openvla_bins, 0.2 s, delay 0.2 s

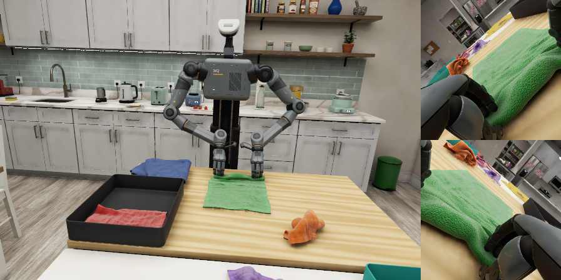R 58 186 1464, -4 99 12, -7 12 -99, 23, tips 17 28 123, 25 68 124, 6 68 124, -14 65 121. L 243 196 1452, -4 99 10, 7 -9 99, 23, tips 17 -29 123, 25 -67 125, 6 -69 124, -14 -65 121. Base. Camera 1388, 3 -96 -28

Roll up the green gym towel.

128 129 128 128 128 128 32 129 136 126 128 124 127 128 127 128 128 125 128 128 129 128 128 128 128 0 128 124 126 128 130 128 128 129 128 128 128 128 128 128 128
